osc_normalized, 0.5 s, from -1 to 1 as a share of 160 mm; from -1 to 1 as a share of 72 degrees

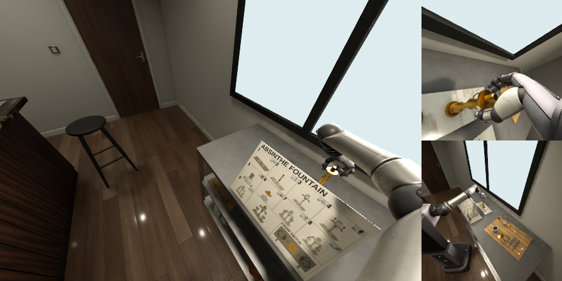R 495 -515 208, 0 0 -100, -40 -92 0, 48, tips 13 8 104, 21 69 105, 4 70 105, -8 34 53. Base. Head 0 41. Camera 136 -3 688, 76 0 -66, 0 -100 0

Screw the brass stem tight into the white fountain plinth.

[-0.006, 0.001, 0.002, 0.002, -0.002, 0.737, -0.15, 0.000, 0.008, -0.001, -0.006, 0.005, 0.000, 0.005, -0.006, 0.000, 0.000, 0.000, 0.006, 0.000, 0.000, 0.000, 0.000, 0.000]
